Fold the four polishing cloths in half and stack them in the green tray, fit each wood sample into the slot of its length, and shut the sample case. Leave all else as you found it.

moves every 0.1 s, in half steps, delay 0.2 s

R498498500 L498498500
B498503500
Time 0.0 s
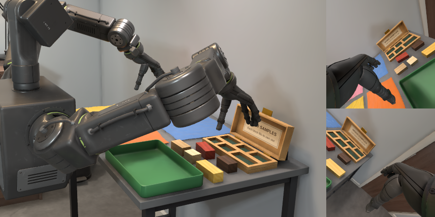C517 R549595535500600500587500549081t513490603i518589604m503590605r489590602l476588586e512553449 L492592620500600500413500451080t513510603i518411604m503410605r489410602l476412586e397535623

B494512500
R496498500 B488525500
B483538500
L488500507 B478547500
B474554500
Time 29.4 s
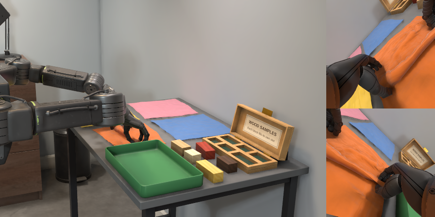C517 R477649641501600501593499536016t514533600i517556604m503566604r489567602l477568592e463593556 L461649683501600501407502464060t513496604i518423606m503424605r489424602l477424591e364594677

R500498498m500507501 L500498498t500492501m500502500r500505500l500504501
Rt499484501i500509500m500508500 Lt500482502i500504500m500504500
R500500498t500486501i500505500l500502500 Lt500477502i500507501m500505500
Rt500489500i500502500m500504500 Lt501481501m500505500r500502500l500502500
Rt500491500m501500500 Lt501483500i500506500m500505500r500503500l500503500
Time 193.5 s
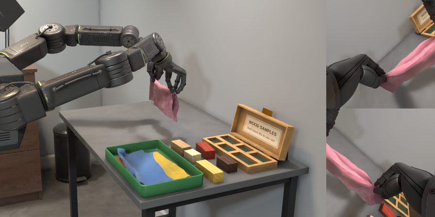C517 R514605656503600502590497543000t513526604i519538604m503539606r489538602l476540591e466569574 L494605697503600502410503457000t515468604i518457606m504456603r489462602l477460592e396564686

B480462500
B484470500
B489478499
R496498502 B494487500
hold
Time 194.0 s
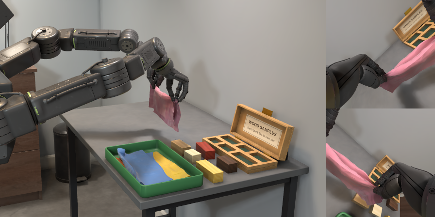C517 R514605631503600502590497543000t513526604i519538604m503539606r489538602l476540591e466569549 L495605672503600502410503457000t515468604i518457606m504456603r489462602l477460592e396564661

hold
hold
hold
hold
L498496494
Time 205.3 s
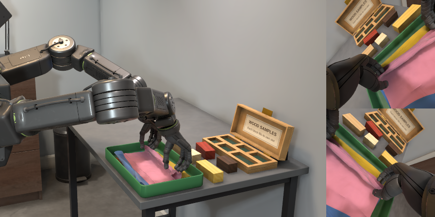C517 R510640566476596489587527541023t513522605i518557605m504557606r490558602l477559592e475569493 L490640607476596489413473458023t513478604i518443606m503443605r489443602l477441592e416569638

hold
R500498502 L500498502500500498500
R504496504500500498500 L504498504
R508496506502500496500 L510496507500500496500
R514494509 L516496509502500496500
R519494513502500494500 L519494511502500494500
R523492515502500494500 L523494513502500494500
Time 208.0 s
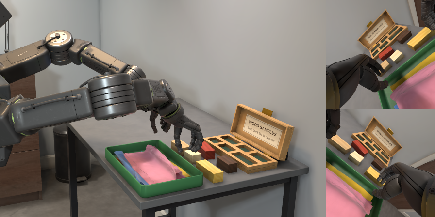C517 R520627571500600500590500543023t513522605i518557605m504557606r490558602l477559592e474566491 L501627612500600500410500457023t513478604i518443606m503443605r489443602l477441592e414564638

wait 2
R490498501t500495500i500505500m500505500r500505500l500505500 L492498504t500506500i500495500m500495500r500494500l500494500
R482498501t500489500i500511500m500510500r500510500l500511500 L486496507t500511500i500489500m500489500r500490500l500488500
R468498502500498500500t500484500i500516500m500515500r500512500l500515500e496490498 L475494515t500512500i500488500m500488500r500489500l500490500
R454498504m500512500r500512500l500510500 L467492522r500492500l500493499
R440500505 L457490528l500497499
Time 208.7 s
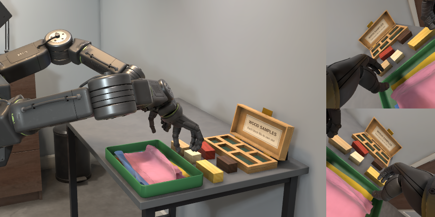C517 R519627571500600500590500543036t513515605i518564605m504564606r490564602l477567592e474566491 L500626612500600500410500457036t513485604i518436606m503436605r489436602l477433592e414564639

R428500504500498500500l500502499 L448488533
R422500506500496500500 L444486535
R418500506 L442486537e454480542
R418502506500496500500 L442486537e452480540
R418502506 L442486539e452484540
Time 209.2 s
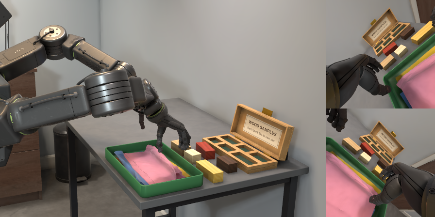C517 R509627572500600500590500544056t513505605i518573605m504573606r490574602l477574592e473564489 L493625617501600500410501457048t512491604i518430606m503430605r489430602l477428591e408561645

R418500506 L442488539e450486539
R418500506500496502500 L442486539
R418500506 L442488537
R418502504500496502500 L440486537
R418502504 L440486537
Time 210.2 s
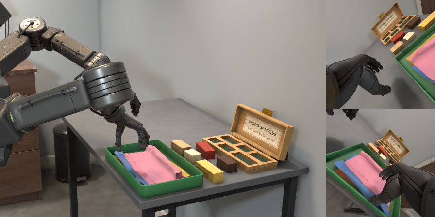C517 R477627575501600500588499548056t513505605i518574605m504573606r490574602l477573592e472560492 L471620633501600500410501457048t512491604i518430606m503430605r489430602l477428591e387557661

R476500501
hold
hold
hold
hold
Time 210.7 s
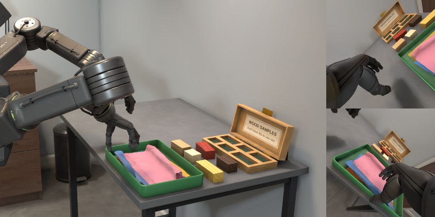C517 R471628575500600500588500548056t513505605i518574605m504573606r490574602l477573592e472558495 L467619635500600500410500457048t512491604i518430606m503430605r489430602l477428591e382557664

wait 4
B502501500
B509503500
B519506500
B530509500
B539513500
B546515500
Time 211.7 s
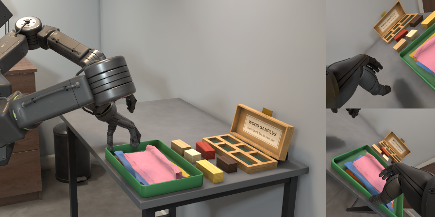C517 R473627577500600501588499548056t513505605i518574605m504573606r490574602l477573592e474558498 L468618637501600500410501457048t512491604i518430606m503430605r489430602l477428591e384557666

B551517500
B555518500
B557519500
B557519500
B555518500
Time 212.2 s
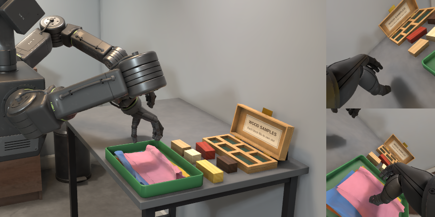C517 R491628596500600500588500548056t513505605i518574605m504573606r490574602l477573592e492558516 L486619656500600500410500457048t512491604i518430606m503430605r489430602l477428591e401557685

B552516500
L496498496500500500500 B546515500
B538513500
B529510500
B520506500
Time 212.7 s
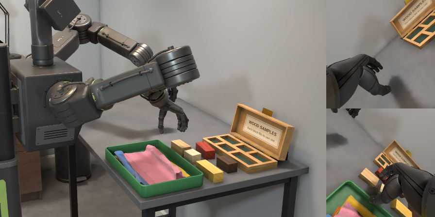C517 R509628616500600500587500548056t513505605i518574605m504573606r490574602l477573592e512558537 L505619676500600500410500457048t512491604i518430606m503430605r489430602l477428591e421556706

L496496496
hold
hold
hold
hold
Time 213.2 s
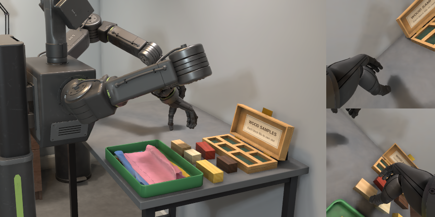C517 R517628625500600500588500548056t513505605i518574605m504573606r490574602l477573592e518558544 L513619685500600500410500457048t512491604i518430606m503430605r489430602l477428591e428556713

hold
hold
hold
R498506500
R498514502
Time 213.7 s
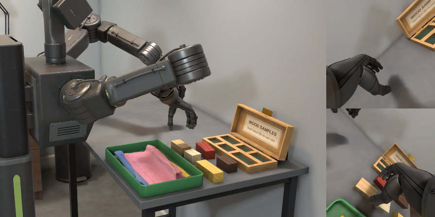C517 R517628624500600500588500548056t513505605i518574605m504573606r490574602l477573592e518558544 L513619684500600500410500457048t512491604i518430606m503430605r489430602l477428591e428557712

R500528504
R500540506
R500554506
R500562508
R500564508
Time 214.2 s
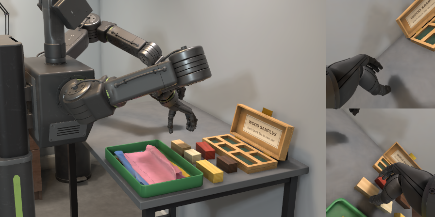C517 R517630624500600500588500548056t513505605i518574605m504573606r490574602l477573592e519560545 L513619684500600500410500457048t512491604i518430606m503430605r489430602l477428591e428557712

R500558508
R500546506
R500534504
hold
R498510500
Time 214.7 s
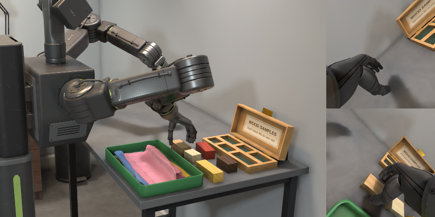C517 R518642626500600500587500548056t513505605i518574605m504573606r490574602l477573592e522567550 L513619684500600500410500457048t512491604i518430606m503430605r489430602l477428591e428557712

hold
hold
hold
Rt500502500i500497500m500497500r500497500l500500499
Rt500504500i500495500m500495500r500495500l500498500
Rt500504500i500495500l500498499
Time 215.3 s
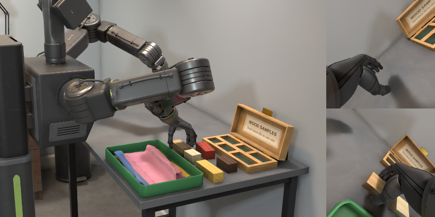C517 R518645627500600500588500548056t513505605i518574605m504573606r490574602l477573592e522569551 L513619684500600500410500457048t512491604i518430606m503430605r489430602l477428591e428557712

Rt500504500i500495500m500495500r500495500l499500499
Rt500504500i500495500m500495500r500495500
Rt500504500i500495500m500495500r500495500l499498499
Rt500504500i500495500m500494500r500495500l500496500
Rt500504500i500495500m500494500r500495500l500495500
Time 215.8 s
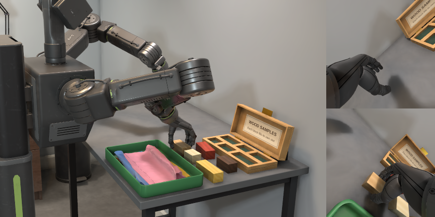C517 R518645627500600500588500548044t513510605i518567605m504567606r490567602l477570592e522569551 L513619684500600500410500457048t512491604i518430606m503430605r489430602l477428591e428557712

Rt500504500i500495500m500494500r500495500l500495500
Rt500504500i500495500m500494500r500495500l500495500
Rt499500500i500495500m500499500r500495500l500495500
Rt500505499i500499500m500498499r500494500l500492500
Rt500512498i500497499m500498498r500499500
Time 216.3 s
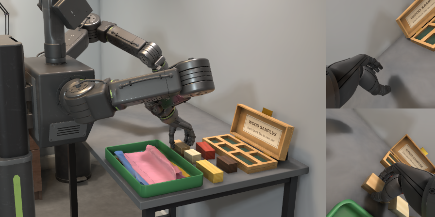C517 R518645627500600500588500548034t513514605i518560605m504560606r490560602l477563592e522569551 L513619684500600500410500457048t512491604i518430606m503430605r489430602l477428591e428557712

Rt501518496i500495498m500496498r500498499
Ri499493498r500497499
Rt500516497i499492498m500494499r500497499l500499500
hold
Ri500491498
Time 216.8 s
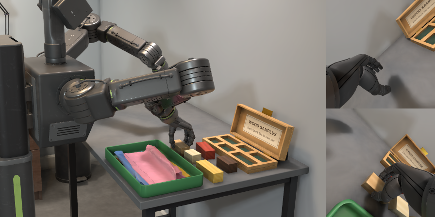C517 R518645627500600500588500548032t514515604i518560605m504559605r489558602l477556592e522569551 L513619684500600500410500457048t512491604i518430606m503430605r489430602l477428591e428557712

Rt499516497
hold
hold
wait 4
R500490498
R500480496t498516497
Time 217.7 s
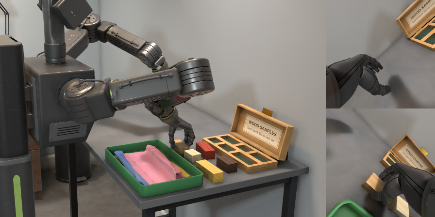C517 R518645627500600500588500548031t514515604i517559605m503558606r489558602l476555592e522569551 L513619684500600500410500457048t512491604i518430606m503430605r489430602l477428591e428557712

R502464496
R504452496e489468485
R512442495
R524440491
R541452486
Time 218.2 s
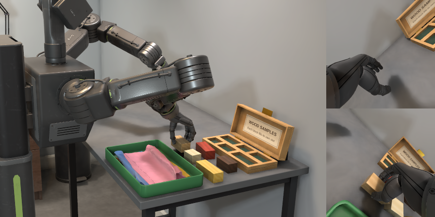C517 R518640626500600500588500548031t513515605i517559605m503558606r489558602l477555592e522566549 L513619684500600500410500457048t512491604i518430606m503430605r489430602l477428591e428557712

R557466479
R569480476
R580490472
R584496470500498500500
R584498468
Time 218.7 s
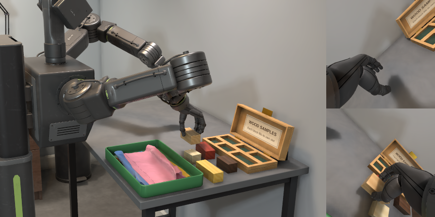C517 R526633624500600500587500548031t513515605i517559605m503558606r489558602l477555592e519562542 L513619684500600500410500457048t512491604i518430606m503430605r489430602l477428591e428557712

R586498468
R584498470
R586498470e499526474
R586498470e499524476
R586498468e501524484
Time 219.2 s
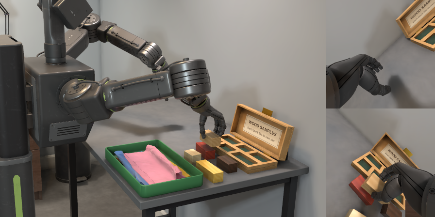C517 R544633617499600500587500549031t513515605i517559605m503558606r489558602l477555592e518566533 L513619684500600500410500457048t512491604i518430606m503430605r489430602l477428591e428557712

R586498470500498498500
R584498470
R584498470
R584496470
R584498470
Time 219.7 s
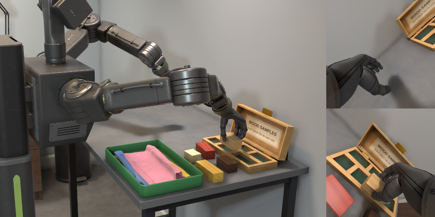C517 R561633612499600500587500550031t513515605i517559605m503558606r489558602l477555592e518570530 L513619684500600500410500457048t512491604i518430606m503430605r489430602l477428591e428557712

R584498470
R580502472
R567514475
R551524483500498498500
R533530488
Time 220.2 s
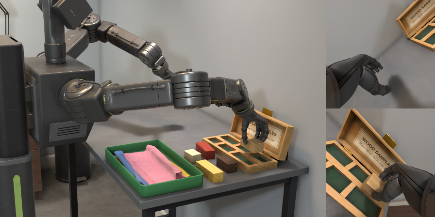C517 R577633606499600500587500550031t513515605i517559605m503558606r489558602l477555592e519572530 L513619684500600500410500457048t512491604i518430606m503430605r489430602l477428591e428557712

R518528493
hold
hold
hold
hold
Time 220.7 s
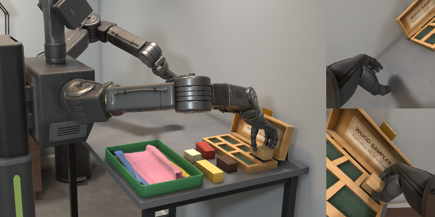C517 R583638604500600500586500551031t513515605i517559605m503558606r489558602l477555592e520575532 L513619684500600500410500457048t512491604i518430606m503430605r489430602l477428591e428557712

hold
R498500500500502500500
R496502500498504498500
R496502502498506498500
R494502502498506498500
R496502502
R496504500
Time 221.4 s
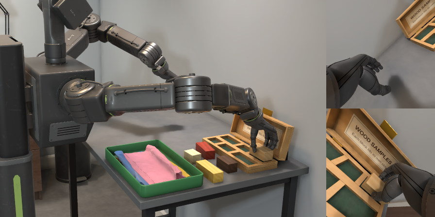C517 R583639604501600499587500549031t513515605i517559605m503558606r489558602l477555592e520575532 L513619684500600500410500457048t512491604i518430606m503430605r489430602l477428591e428557712

R498506500
hold
R498504500
R498504500
R498504500
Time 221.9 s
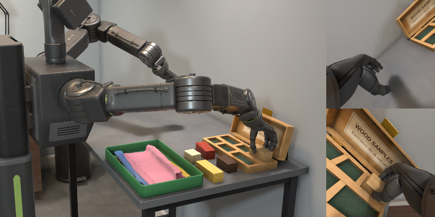C517 R583640604501600499588499548031t513515605i517559605m503558606r489558602l477555592e520575533 L513619684500600500410500457048t512491604i518430606m503430605r489430602l477428591e428557712

R498506500
hold
R496506500
R496504500
R496504500
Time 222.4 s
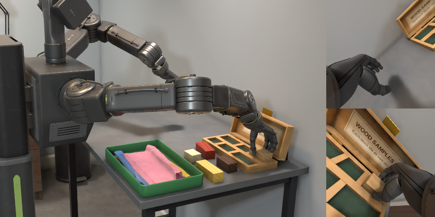C517 R583641604501600499588499548031t513515605i517559605m503558606r489558602l477555592e521576533 L513619684500600500410500457048t512491604i518430606m503430605r489430602l477428591e428557712

R498504500
R498504500
R498504500
R498504500
Rt498516497i500493499r501497499
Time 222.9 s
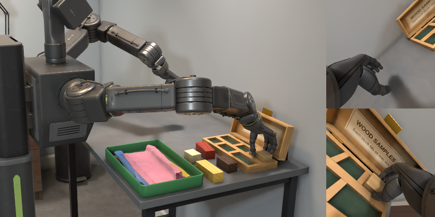C517 R583642604501600499588499548031t513515605i517559605m503558606r489558602l477555592e521576533 L513619684500600500410500457048t512491604i518430606m503430605r489430602l477428591e428557712

hold
hold
R498498500
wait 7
Rt499512498i500495499m500497499r500498500
Rt500503500i500499500m500499500r500499500
Rt500499500i500501500m500501500r500501500l500501500
Rt500499500i500501500m500501500r500501500l500502500
Rt500498500i500502500m500502500r500502500l500503500
Rt500498500i500503500m500503500r500503500l500503500
Rt500494500i500507500m500508500r500509500l500508500
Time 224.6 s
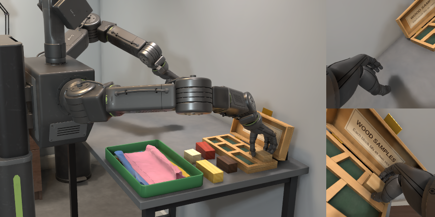C517 R583642604501600499588499548035t513513605i518560606m503560606r490559602l476556592e521577533 L513619684500600500410500457048t512491604i518430606m503430605r489430602l477428591e428557712

Rt500495500i500508500m500509500r500509500l500512500
Rt500498500l501510500
Rt500501500m500506500l501506500
Ri500503500m500506500l500503500
hold
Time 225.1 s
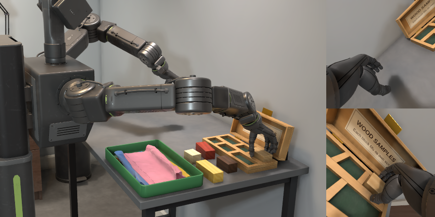C517 R582642604501600499588499548046t512508605i518567606m503566605r490569602l477569592e521577533 L512619684500600500410500457048t512491604i518430606m503430605r489430602l477428591e428557712

Ri500504500m500506500
R498498500m500506501
R496494498m500507501
R496484498
R498474498
R498470500
R496470500i500499500m500498500
R496478500i500498500m500496500
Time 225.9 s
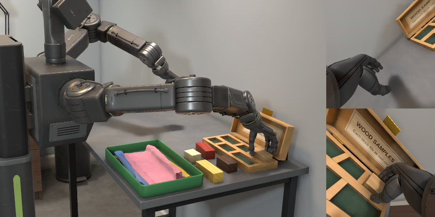C517 R582641604501600499588499548049t513509605i518571606m503572606r490569602l477571592e520576533 L513619684500600500410500457048t512491604i518430606m503430605r489430602l477428591e428557712

hold
hold
hold
hold
R492496500
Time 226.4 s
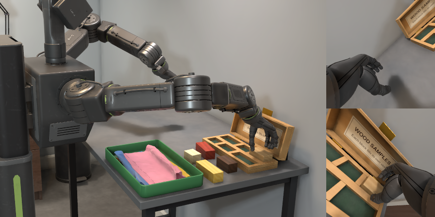C517 R582637604501600499588499548048t512509605i518569606m503570606r490569602l477571592e520575532 L513619684500600500410500457048t512491604i518430606m503430605r489430602l477428591e428557712

R482492499
R468488496
R454484498
R442484503500502500500
R431484513500504500500
R425490522500506500500
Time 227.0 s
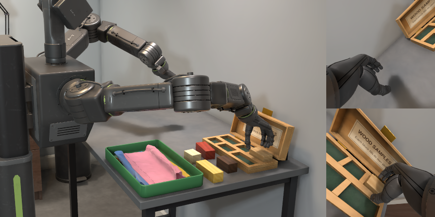C517 R578636604501600499588499548048t512509605i518569606m503570606r490569602l477571592e519574530 L513619684500600500410500457048t512491604i518430606m503430605r489430602l477428591e428557712

R422494530500506500500
R422498536500508502500
R422500538502508502500
R422500538502508502500e505484522
R422500538502508502500
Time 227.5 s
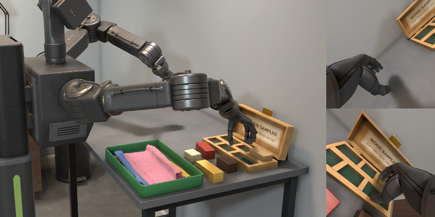C517 R564634609501600499590499544048t512509605i518569606m503570606r490569602l477571592e518572528 L513619684500600500410500457048t512491604i518430606m503430605r489430602l477428591e428557712

R422500538500508502500
R422498538500508500500
R424500538500508500500
R426504536500508500500
R436516531
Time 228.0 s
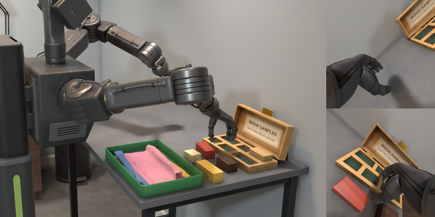C517 R549634616501600500592499539048t512509605i518569606m503570606r490569602l477571592e519570533 L513619684500600500410500457048t512491604i518430606m503430605r489430602l477428591e428557712

R451530524500504502500
R467544514
R484550507
R492546502
R496536500
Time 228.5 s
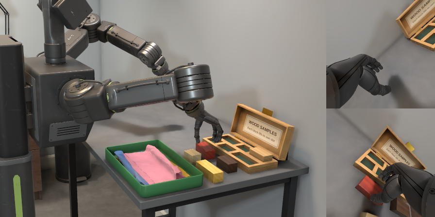C517 R539639621500600500593500536048t512509605i518569606m503570606r490569602l477571592e521570540 L513619684500600500410500457048t512491604i518430606m503430605r489430602l477428591e428557712

R498522498
hold
hold
hold
R498500500
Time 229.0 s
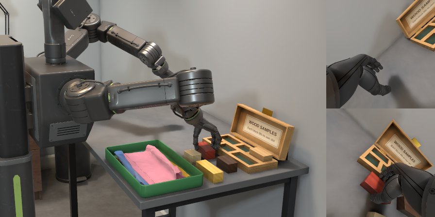C517 R539645622500600500593500536048t512509605i518569606m503570606r490569602l477571592e522573542 L513619684500600500410500457048t512491604i518430606m503430605r489430602l477428591e428557712

hold
Rt500502500i500497500m500497500r500497500l500498500
Rt500504500i500495500m500494500r500495500l500496500
Rt500504500i500495500
Rt500504500i500495500m500494500r500495500l500496500
Rt500504500i500494500m500494500r500495500l500496500
Rt500504500i500494500m500494500r500494500
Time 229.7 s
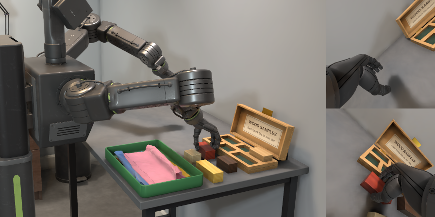C517 R539645622500600500593500536039t513513605i518564606m503564606r490565602l477567592e522573542 L513619684500600500410500457048t512491604i518430606m503430605r489430602l477428591e428557712

Rt500505500i500494500m500494500r500494500l500496500
Rt500503499i500498499m500498499r500494500l500494500
Rt501510498i500496499m500498499l500493500
Rt501516496i500494498m500498498r500498499
Rt501518497i500493499m500497499r500497499
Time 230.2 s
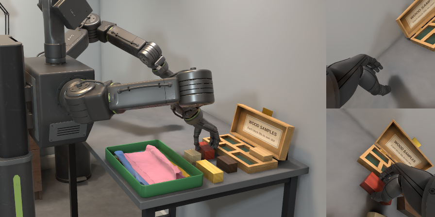C517 R539645622500600500593500536033t513513605i518560605m503559606r490557603l476560592e522573542 L513619684500600500410500457048t512491604i518430606m503430605r489430602l477428591e428557712

Rt500517497i500492499m500496499l501498500
Ri500491498m500495499r500497499
Rt499516497
hold
hold
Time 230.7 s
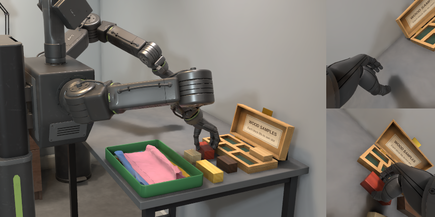C517 R539645622500600500593500536031t514516605i518560606m503559606r489558603l477556592e522573542 L513619684500600500410500457048t512491604i518430606m503430605r489430602l477428591e428557712

R498490500
R498482500
R500466500
R502454502e494476498
R510446509e494472502
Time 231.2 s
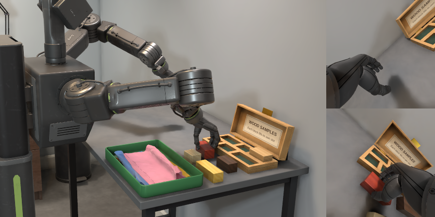C517 R539644622500600500593500536031t513515605i518559605m503559606r489558602l477555592e522573542 L513619684500600500410500457048t512491604i518430606m503430605r489430602l477428591e428557712

R517448517500498500500e495474510
R532460532500494500500e499482522
R544476542500490500500e502490532
R553488551500490498500
R557494555502488498500
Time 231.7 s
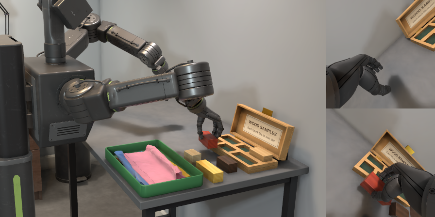C517 R541636624500600500593500537031t513515605i518559605m503559606r489558602l477555592e521569542 L513619684500600500410500457048t512491604i518430606m503430605r489430602l477428591e428556712

R559496557502488498500t498516496
R559498557502488498500
R561498555500488498500
R559500555500488498500
R552506549500490500500
